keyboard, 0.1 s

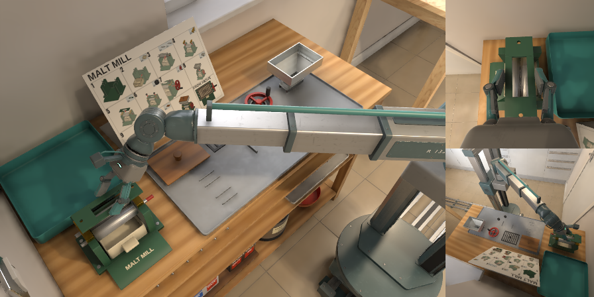R -289 791 445, -53 71 -47, -66 0 75, 57. Base. Camera 970, -1 79 61, 100 1 0

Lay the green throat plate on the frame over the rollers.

> a1 f3 x9
